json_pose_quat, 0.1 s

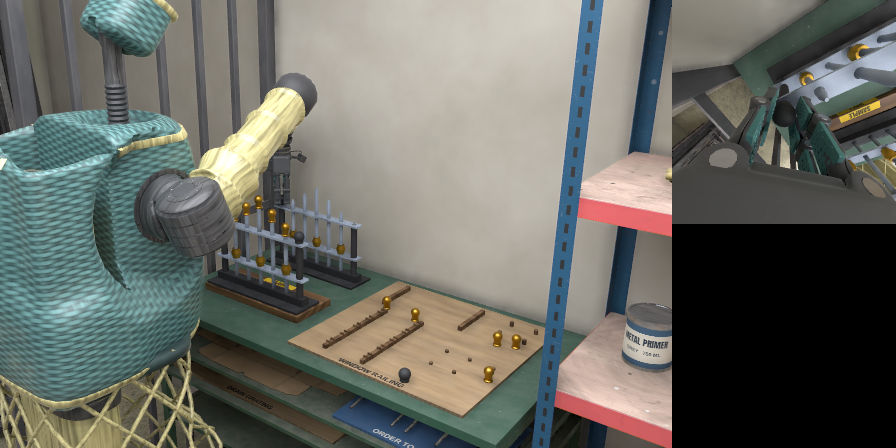R 801 333 219, 0 0 -100, -64 -77 0, 26. Base. Camera -709 -1331 915, 69 65 -33, 69 -73 0
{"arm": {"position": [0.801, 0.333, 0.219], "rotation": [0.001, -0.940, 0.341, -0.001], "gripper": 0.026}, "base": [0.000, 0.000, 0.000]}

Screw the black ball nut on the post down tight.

{"arm": {"position": [0.800, 0.333, 0.220], "rotation": [0.001, -0.856, 0.516, -0.001], "gripper": 0.017}}
